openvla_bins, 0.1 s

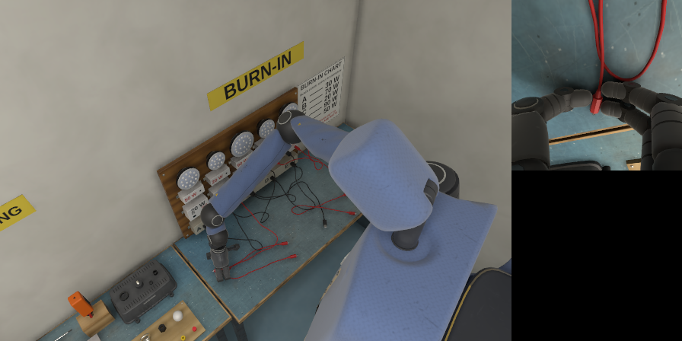R -151 421 1571, -4 68 73, 31 71 -64, 11, tips 0 -18 158, 15 16 157, -15 16 160. Base. Camera 1424, -8 -68 -73

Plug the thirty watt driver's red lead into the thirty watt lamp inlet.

128 128 128 128 128 128 13 128 128 128 128 128 128 128 128 128 128 128 128
